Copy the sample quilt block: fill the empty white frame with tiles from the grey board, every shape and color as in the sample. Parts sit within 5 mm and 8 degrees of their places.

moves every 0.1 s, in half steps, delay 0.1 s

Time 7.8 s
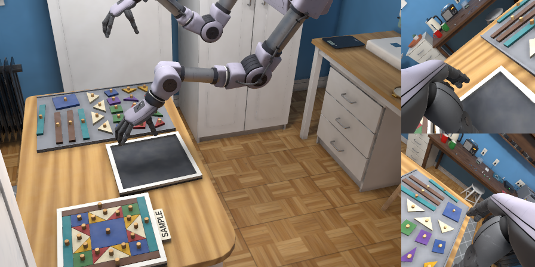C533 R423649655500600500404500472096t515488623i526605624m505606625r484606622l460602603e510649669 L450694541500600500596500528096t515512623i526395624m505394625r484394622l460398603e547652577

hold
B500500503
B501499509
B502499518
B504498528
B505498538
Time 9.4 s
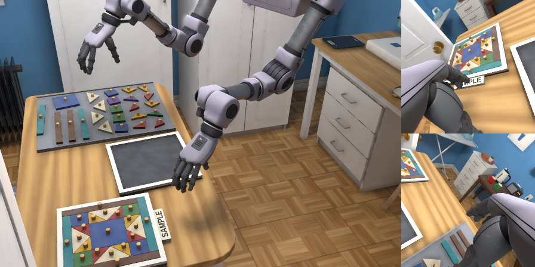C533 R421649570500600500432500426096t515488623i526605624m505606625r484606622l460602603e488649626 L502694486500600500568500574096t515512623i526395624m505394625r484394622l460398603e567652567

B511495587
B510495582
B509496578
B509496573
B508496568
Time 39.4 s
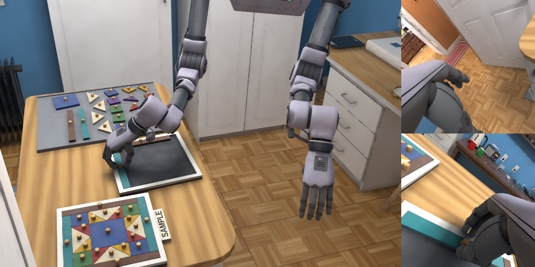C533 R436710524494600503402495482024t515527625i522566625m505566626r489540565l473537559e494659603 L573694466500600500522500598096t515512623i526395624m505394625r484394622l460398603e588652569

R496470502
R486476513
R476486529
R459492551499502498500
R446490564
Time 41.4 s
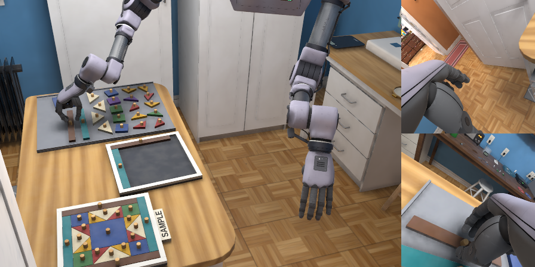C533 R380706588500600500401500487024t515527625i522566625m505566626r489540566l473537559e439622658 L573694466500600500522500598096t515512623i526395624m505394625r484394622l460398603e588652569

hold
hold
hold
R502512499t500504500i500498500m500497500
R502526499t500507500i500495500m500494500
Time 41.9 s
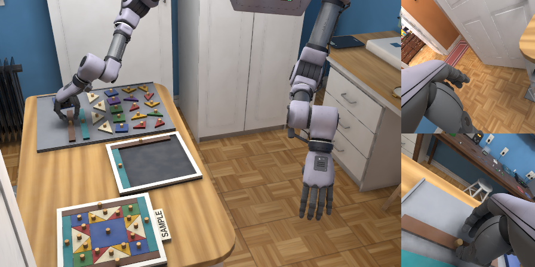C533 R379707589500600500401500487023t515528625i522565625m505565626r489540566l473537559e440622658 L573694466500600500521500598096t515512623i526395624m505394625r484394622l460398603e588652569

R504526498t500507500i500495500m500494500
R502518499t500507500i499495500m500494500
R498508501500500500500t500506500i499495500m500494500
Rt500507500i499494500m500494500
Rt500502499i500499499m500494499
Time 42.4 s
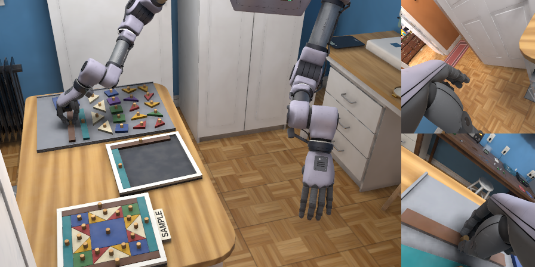C533 R379711589500600500401500487006t515537626i521559626m505556626r489540566l473537559e443627656 L573694466500600500521500598096t515512623i526395624m505394625r484394622l460398603e588652569

Rt500507498i500497499m500498499
Rt501510497i500496499r500500498l500500498
Rt501509498r500500497
Rt501507498r500500497l500500497
Rr500500497
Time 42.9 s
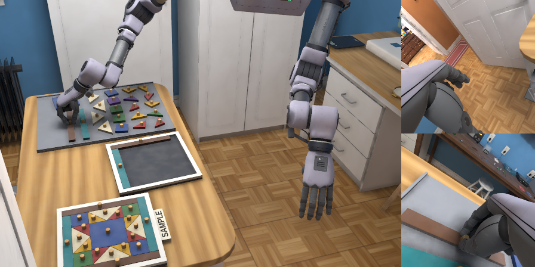C533 R379711589500600500401500487004t515538625i521559626m505555626r489540563l473537557e443627656 L573694466500600500522500598096t515512623i526395624m505394625r484394622l460398603e588652569

Rr500501498l500501498
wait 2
R500498500
R500490500
R500476500
R498458501
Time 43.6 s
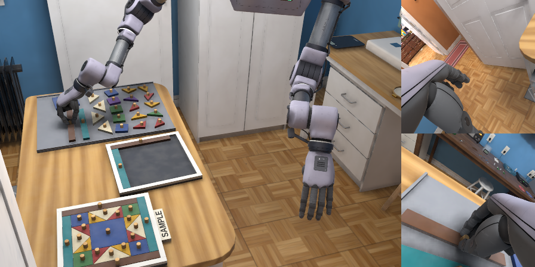C533 R380710589500600500401500487004t515538625i521559626m505555626r489541561l473538555e441624657 L573694466500600500521500598096t515512623i526395624m505394625r484394622l460398603e588652569

R501448497
R512460488500494500500
R527484477499486498500
R545496464499478498500
R557496452500472500500
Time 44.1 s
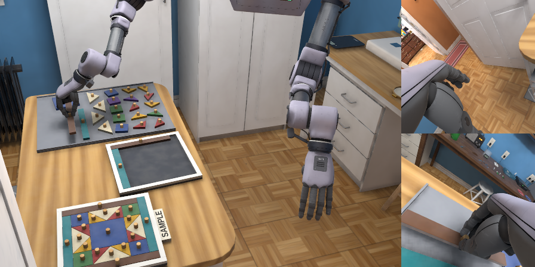C533 R383702586500600500402500481004t515538625i521559626m505555626r489541561l473538555e436615659 L573694466500600500521500598096t515512623i526395624m505394625r484394622l460398603e588652569

R568496441500466500500
R574496436499462498500
R576496435499460498500
R580496433500460500500
R580496433500460500500
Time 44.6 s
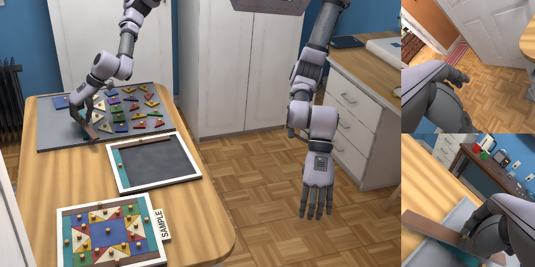C533 R399701573500600500411500454004t515538625i521559626m505555626r489541561l473538555e441623659 L573694466500600500521500598096t515512623i526395624m505394625r484394622l460398603e588652569

R580496433499460498500
R578498434499460498500
R578500434497460499500
R578500434498460501500
R578500434500460500500
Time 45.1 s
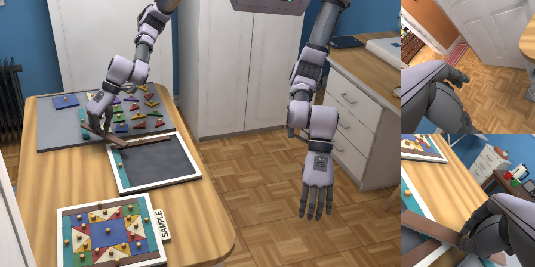C533 R420700556501600500433500426004t515538625i521559626m505555626r489541561l473538555e455640654 L573694466500600500521500598096t515512623i526395624m505394625r484394622l460398603e588652569

R579500431500458500500t501506498i500494498m500498499
R578502434499460498500
R578502434499460498500
R577504437499460498500
R576504435498460501500t501507498r500500499
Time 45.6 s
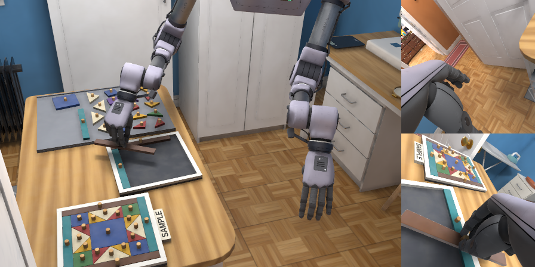C533 R440701539501600500463500407004t515538625i521558626m505555626r489541561l473538555e471653641 L573694466500600500521500598096t515512623i526395624m505394625r484394622l460398603e588652569

R578506434498460501500l500500499
R580506433500460500500
R578506434499460498500
R569506440499464498500
R562506448500468500500
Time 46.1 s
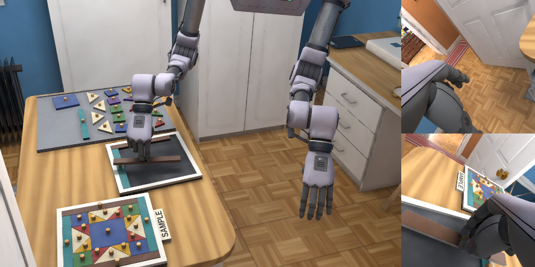C533 R460702523501600499498499400004t515538625i521558626m505555626r488541560l473538554e487660623 L573694466500600500521500598096t515512623i526395624m505394625r484394622l460398603e588652569

R549504458500474500500
R537504470500482500500
R518516485500490500500
R506526495
R500522500
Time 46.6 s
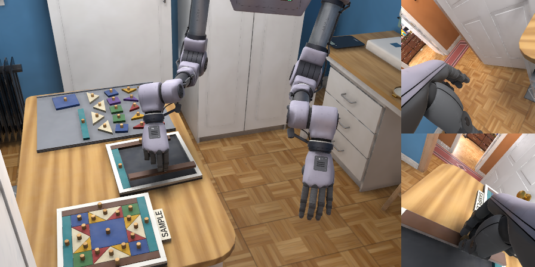C533 R472704513501600499518499402004t515538625i521558626m505555626r488541560l473538554e495660612 L573694466500600500521500598096t515512623i526395624m505394625r484394622l460398603e588652569

hold
hold
hold
R499500503495502504500
R500502504493504508500
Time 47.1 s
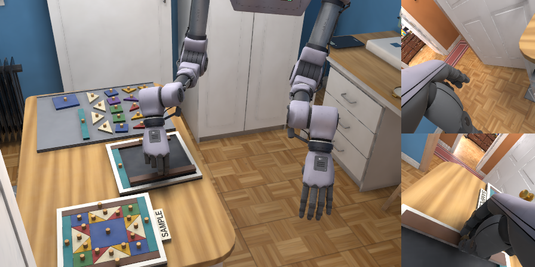C533 R472707513500600498518498402004t515538625i521558626m505555626r488541560l473538554e495660612 L573694466500600500521500598096t515512623i526395624m505394625r484394622l460398603e588652569

R502508504
R500510500
R499512498
R500512500
R503508501
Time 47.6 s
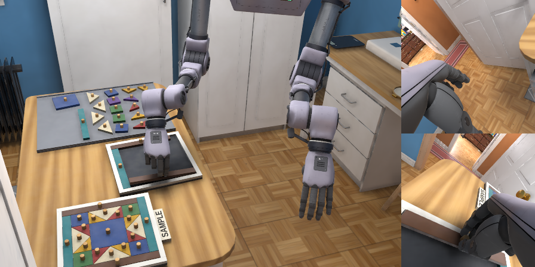C533 R472709514497600496516497401004t515538625i521558626m505555626r488541560l473538554e497661614 L573694466500600500521500598096t515512623i526395624m505394625r484394622l460398603e588652569

R504502498498502501500
R505500498
R505500498500500500500
R502502499501500497500
R500506500502500495500
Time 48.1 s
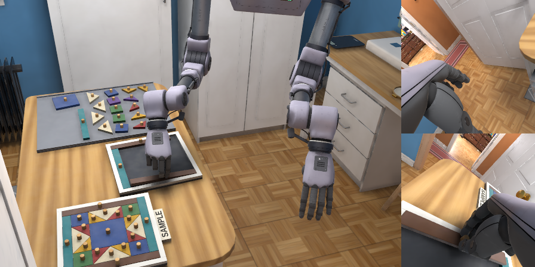C533 R473710513498600496516496401004t515538625i521558626m505555626r488541560l473538554e498661613 L573694466500600500521500598096t515512623i526395624m505394625r484394622l460398603e588652569

R497506499503500492500
R497506499503500492500
R500506500
hold
R502502499
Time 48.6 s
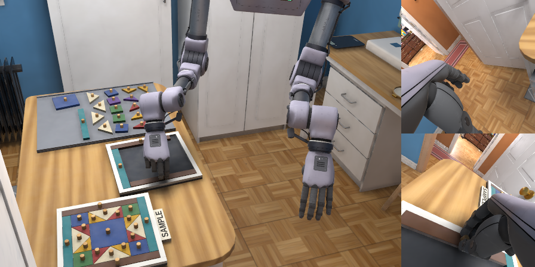C533 R472711513502600497516497401004t515538625i521558626m505555626r488541560l473538554e495661613 L573694466500600500521500598096t515512623i526395624m505394625r484394622l460398603e588652569

hold
hold
R500500500500498500500t501505499i500497499m500499500
Rt500502500i500499500
Rt500499500i500501500m500501500
hold
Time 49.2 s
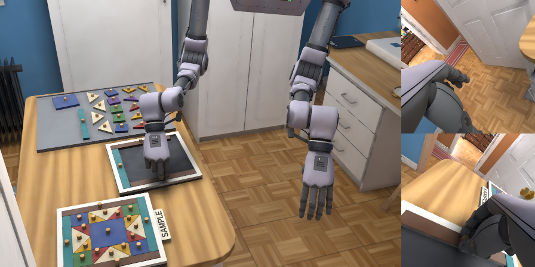C533 R472711513502600498516497401006t514536625i522559626m505556626r488541560l473538554e495660612 L573694466500600500521500598096t515512623i526395624m505394625r484394622l460398603e588652569

Ri500501500m500501500
Rt500499500i500501500m500501500
Rt500497500i500503500m500503500
Rt500493499i501505499m500508499r500500502l500500502
Rt501492499i501507499m500509499r500499504l500499503
R500496500i500504500m500506500r500499504l500499504
R500492500t500498500r500500503
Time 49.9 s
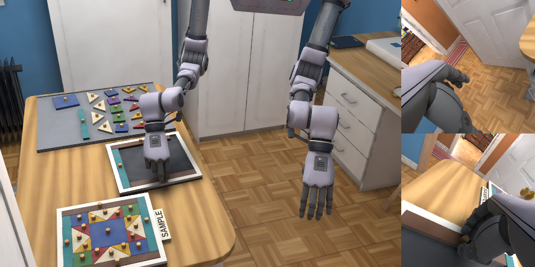C533 R472711513502600497516497401022t515529624i522566625m505565625r489540563l473538557e495660612 L573694466500600500521500598096t515512623i526395624m505394625r484394622l460398603e588652569

R500484500r500500502l500500502
R500476500
R499470503
R488476512500498500500
R474488525500494500500
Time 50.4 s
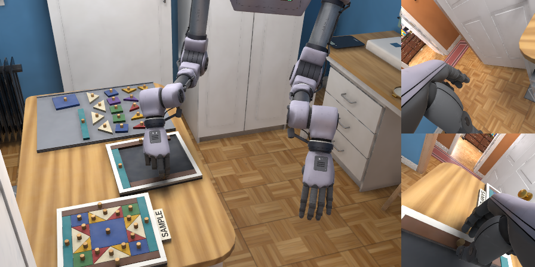C533 R472706513502600497516497401023t515528624i522566626m505566625r489540566l473538559e494660614 L573694466500600500522500598096t515512623i526395624m505394625r484394622l460398603e588652569

R457494541500488500500
R444494556502484499500
R433492565500480500500
R427492572500478500500
R423494577500476500500
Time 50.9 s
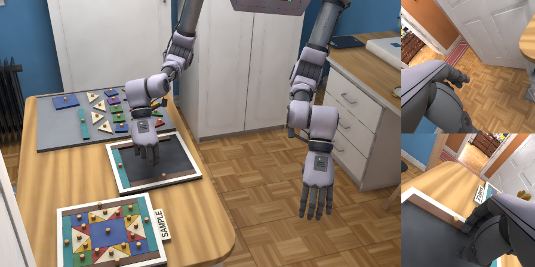C533 R459704526502600498529497404023t515528624i522566626m505566625r489540566l473538559e472656628 L573694466500600500522500598096t515512623i526395624m505394625r484394622l460398603e588652569

R422494575500478500500
R424494574500478500500
R423496577501478502500
R423498577503478501500
R424500574502478499500
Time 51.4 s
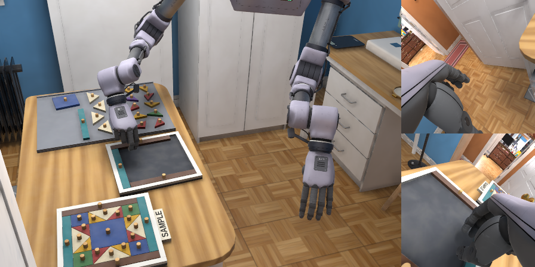C533 R439702545501600498548498412023t515528624i522566626m505566625r489540566l473538559e445636643 L573694466500600500522500598096t515512623i526395624m505394625r484394622l460398603e588652569

R423500577500476500500
R423500577500476500500
R425504576502478499500
R424506574502478499500
R426506575500478500500
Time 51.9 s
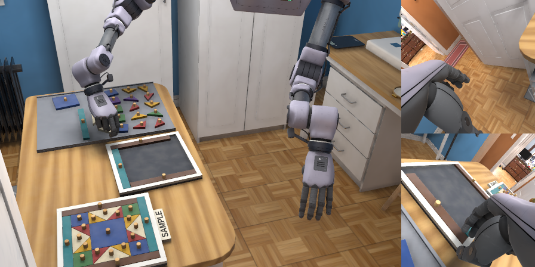C533 R419703564501600499565499424023t515528624i522566626m505566625r489540566l473538559e431616646 L573694466500600500522500598096t515512623i526395624m505394625r484394622l460398603e588652569

R426506575500478500500
R423510577502476499500
R424510574503476501500
R432510568503478501500
R438510561503482501500
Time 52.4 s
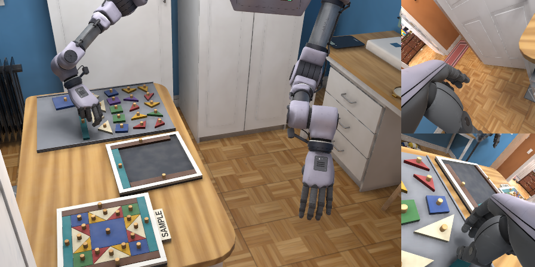C533 R399705583500600499579499438023t515528624i522566626m505566625r489540566l473538559e429615641 L573694466500600500521500598096t515512623i526395624m505394625r484394622l460398603e588652569

R453510547502486499500
R467508535501488502500
R484506518
R494502505503498501500
hold
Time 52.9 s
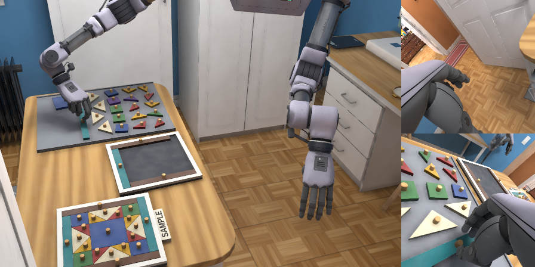C533 R390706593500600499584500446023t515528624i522566626m505566625r489540566l473538559e430619634 L573694466500600500521500598096t515512623i526395624m505394625r484394622l460398603e588652569

hold
R499516498t500502500i500497500m500498500
R499528498t500505500i499493500m500495500
R503528497t500505500m500495500
R499516498t500505500i499493500m500494500
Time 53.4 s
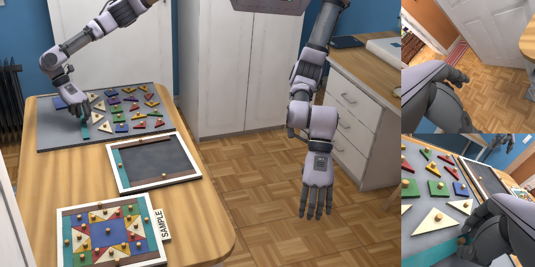C533 R390710592501600500584499446016t515531624i522562626m505563626r489540566l473538559e431622628 L573694466500600500521500598096t515512623i526395624m505394625r484394622l460398603e588652569

R498508501t500505500i499493500m500494500
Rt500505500i499493499m500494500
Rt501500500i500497499m500494500
Rm500494500
Rt501506498i500494498m500499498
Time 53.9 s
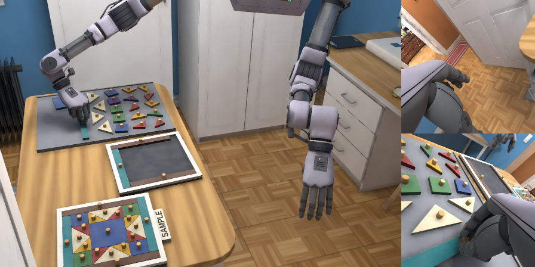C533 R390711592500600500584500446006t515534625i521556626m505554626r489540566l473538559e432623627 L573694466500600500521500598096t515512623i526395624m505394625r484394622l460398603e588652569

Rt501509498r500500497l500500498
Rt500508498m500501499
Rr500500497l500500497
Rm500499500r500501498
Rt501506499r500501498l500501498
hold
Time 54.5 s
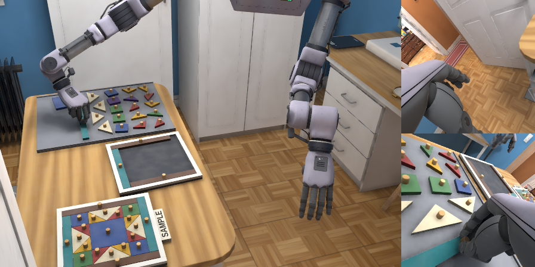C533 R390711592500600500584500446005t514535625i521555626m505555625r489541561l473538555e432623627 L573694466500600500521500598096t515512623i526395624m505394625r484394622l460398603e588652569

R499498498
R499490498
R500478500
R499460503
R500448500
R514460492500500500500
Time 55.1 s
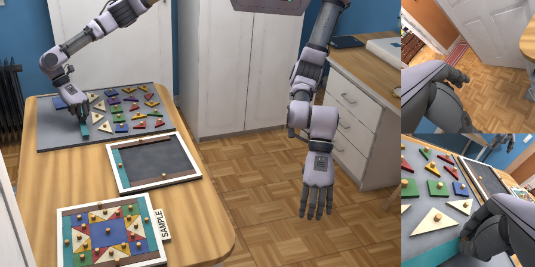C533 R390705592500600500584500446005t514535625i521555626m505555625r488541561l473538555e429617635 L573694466500600500522500598096t515512623i526395624m505394625r484394622l460398603e588652569

R533482485
R557496476
R571496468
R585494459t501507498
R594494455r500500499l500500499
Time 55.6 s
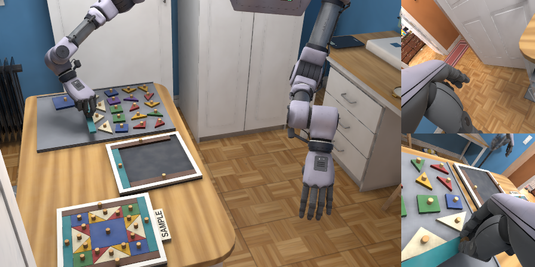C533 R402701587499600501584501446005t514535625i521555626m505555625r488541561l473538555e426608645 L573694466500600500522500598096t515512623i526395624m505394625r484394622l460398603e588652569

R600494455
R598494456
R594496455
R597498452499498498500
R599500453
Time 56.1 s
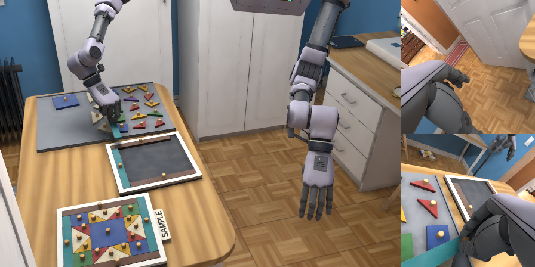C533 R424700577499600501584501446005t514536625i521555626m505555625r488541560l473538554e426605648 L573694466500600500521500598096t515512623i526395624m505394625r484394622l460398603e588652569

R599500453
R594502455497500499500
R598504454
R598506454
R599506453
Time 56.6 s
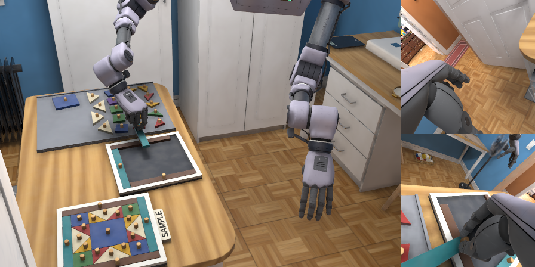C533 R449701566501600500585500447005t514536625i521555626m505555625r488541560l473538554e438625651 L573694466500600500521500598096t515512623i526395624m505394625r484394622l460398603e588652569

R598506454
R598506454
R590506457
R581506461499500498500
R562506472
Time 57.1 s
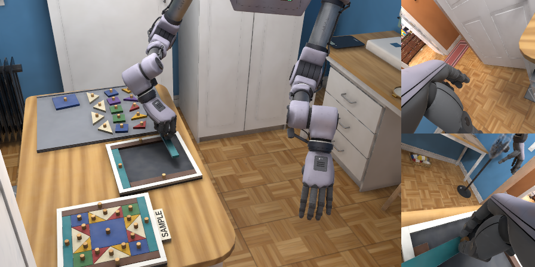C533 R476702553501600500585499447005t514536625i521555626m505555625r488541560l473538554e472654641 L574694466500600500521500598096t515512623i526395624m505394625r484394622l460398603e588652569

R544506480
R524516489
R507526497
R500522500
hold
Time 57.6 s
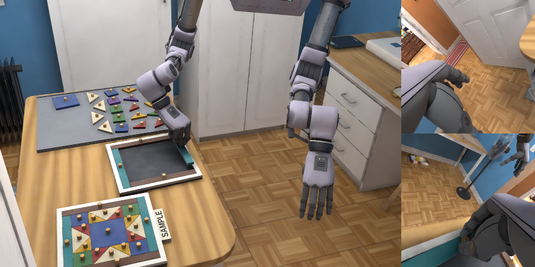C533 R484706550502600500585498447005t514536625i521555626m505555625r488541560l473538554e483658637 L573694466500600500521500598096t515512623i526395624m505394625r484394622l460398603e588652569

hold
hold
R502500499505502502500
R503500497508504503500
R503504497t502507498
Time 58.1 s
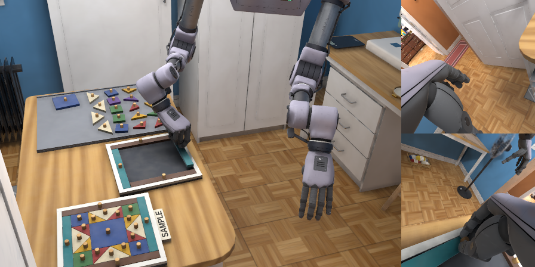C533 R484707549500600502584501446005t514536625i521555626m505555625r488541560l473538554e484658636 L573694466500600500521500598096t515512623i526395624m505394625r484394622l460398603e588652569

R500510500503502501500
R501514502
R502512499
R501506497
R503502497
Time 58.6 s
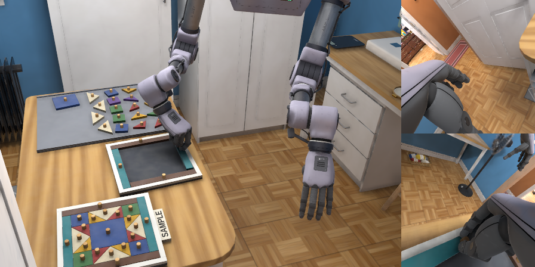C533 R485709549500600504584502445005t515536625i521556626m505555625r488541560l473538554e486659635 L573694466500600500521500598096t515512623i526395624m505394625r484394622l460398603e588652569

hold
R505500498
R502502499497500499500
R503504501495500498500
R500508504492500497500
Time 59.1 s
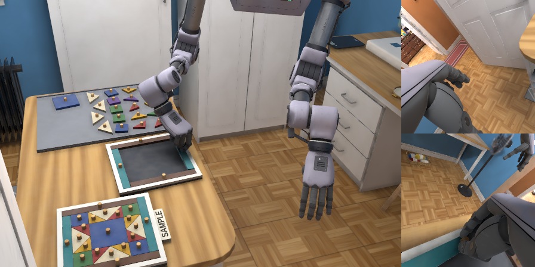C533 R485710549501600502584500445005t515536625i521555626m505555625r488541560l473538554e486659635 L573694466500600500522500598096t515512623i526395624m505394625r484394622l460398603e588652569

R499508503492500497500
R499506503
R500504500
hold
hold
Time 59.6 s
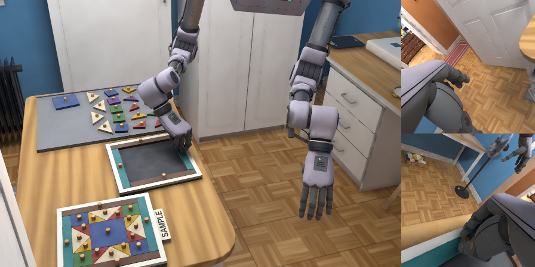C533 R485711549502600498584498445005t515536625i521555626m505555625r488541560l473538554e485658637 L573694466500600500521500598096t515512623i526395624m505394625r484394622l460398603e588652569

hold
R500500500500498500500t500504499i500498499m500499500
Rt500499500i500499500m500499500
Ri500501500m500501500
Rt500499500
Rt500499500i500501500m500502500
Rt500499500i500502500m500502500
Rt500495500i501505500m500505500
Rt501491499i501509499m500508499r500499503l500499503
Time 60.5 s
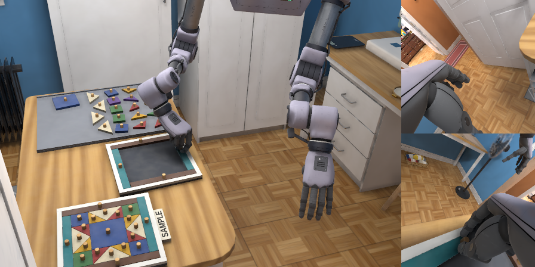C533 R485711549502600498584498446010t515533625i521558626m505558626r488541560l473538554e485658637 L573694466500600500521500598096t515512623i526395624m505394625r484394622l460398603e588652569

Rt501490499m500507500r500499505l500499504
R500496500t500496500l500500504
R500492500t500501500r500500503
R500486500t500503500
R501476502l500500501
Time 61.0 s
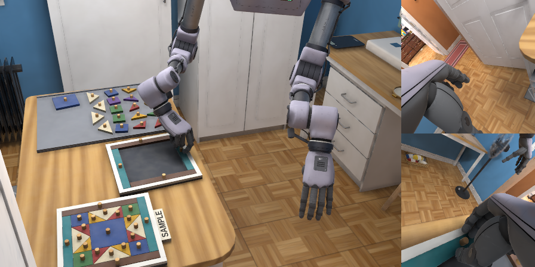C533 R485710549502600498584498446025t515526624i522566625m505565625r489540565l473538559e485658637 L573694466500600500522500598096t515512623i526395624m505394625r484394622l460398603e588652569

R500468500
R500464500503500501500
R501466497503502503500
R502478499
R500492500501500502500
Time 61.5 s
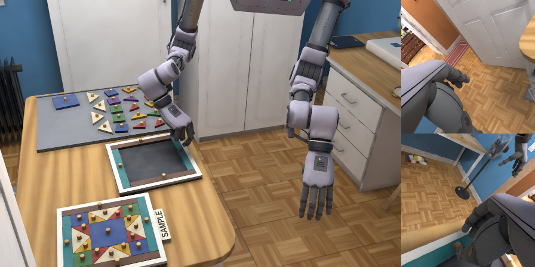C533 R485702549501600500584499445024t515527624i522566625m505565625r489540566l473538559e484658637 L573694466500600500522500598096t515512623i526395624m505394625r484394622l460398603e588652569

hold
hold
B500501499
B500509494
B500523484
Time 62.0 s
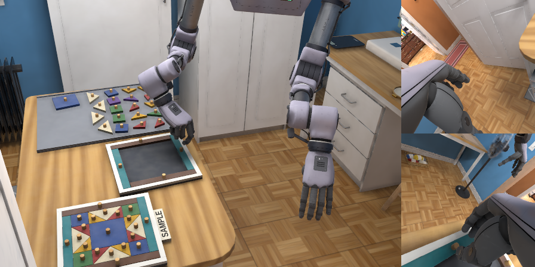C533 R485702549500600500584500445024t515527624i522566625m505565625r489540566l473538559e485658637 L573694466500600500522500598096t515512623i526395624m505394625r484394622l460398603e589652569

B501539473
B502551465
B502557462
B502558460
B501551465
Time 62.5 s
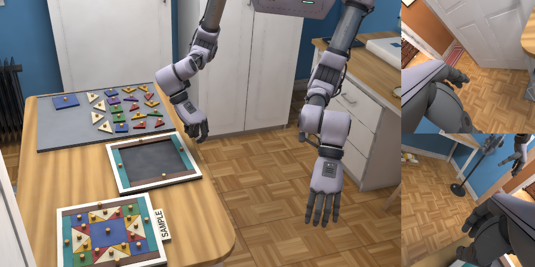C533 R502702552500600500576500436024t515527624i522566625m505565625r489540566l473538559e511658640 L579694458500600500533500594096t515512623i526395624m505394625r484394622l460398603e606652559

B501538473
B501522484
hold
hold
hold
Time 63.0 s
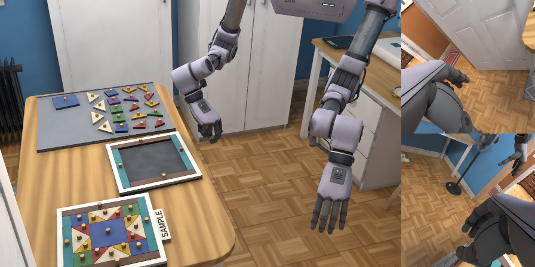C533 R509702552500600500573500431024t515527624i522566625m505565625r489540566l473538559e523658639 L581694455500600500538500592096t515512623i526395624m505394625r484394622l460398603e613652554

hold
hold
hold
R484498509500502500500
R464498518500506500500
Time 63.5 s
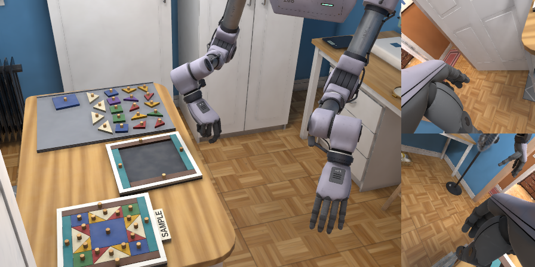C533 R508702552500600500573500431024t515527624i522566625m505565625r489540566l473538559e522658639 L581694455500600500538500592096t515512623i526395624m505394625r484394622l460398603e613652554

R438496532500510500500
R424496541500514500500
R410494549500516500500
R402496555500518500500
R398496557500518500500
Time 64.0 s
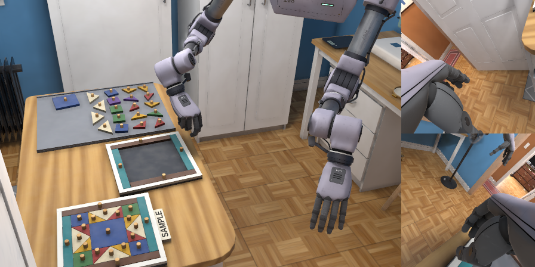C533 R488701563500600500564500423024t515527624i522566625m505566625r489540566l473538559e496642656 L581694455500600500538500592096t515512623i526395624m505394625r484394622l460398603e613652554

R399498559500520500500
R404498559499520498500
R408500559499518498500
R409500561500518500500
R412502562500518500500
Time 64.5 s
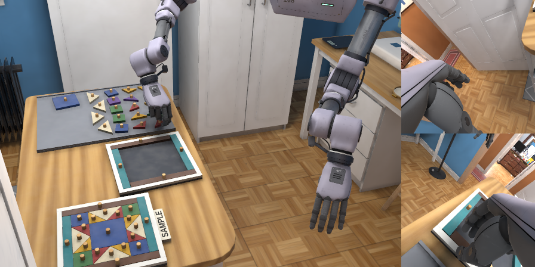C533 R465700577501600500551500414024t515527624i522566625m505566625r489540566l473538559e476617663 L581694455500600500538500592096t515512623i526395624m505394625r484394622l460398603e613652554

R414504563500518500500
R419506563500518500500
R422506566501518502500
R423508568500518500500
R428510568500518500500
